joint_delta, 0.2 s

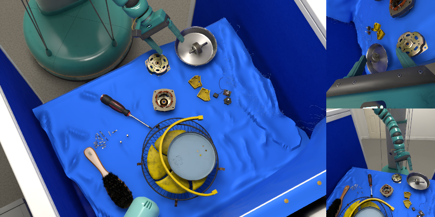R joints -12 1 -22 18 -44 -9 -130, 569 194 96, 72 34 -61, -15 -77 -61, 84. Torso joints 860. Camera 1124 -160 1638, -23 14 -96, 46 89 2

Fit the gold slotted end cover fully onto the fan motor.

R476499512507509495421510 T499
